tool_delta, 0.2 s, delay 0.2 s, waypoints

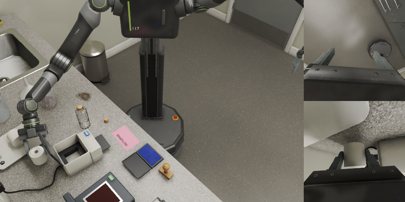R -494 1023 621, 21 66 -72, 95 4 32, 59. L 608 709 804, 0 100 0, -100 0 5, 110. Camera 1073, 0 74 67, 100 1 0

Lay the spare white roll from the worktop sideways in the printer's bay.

R486513424492496431494 L498500500500500500500
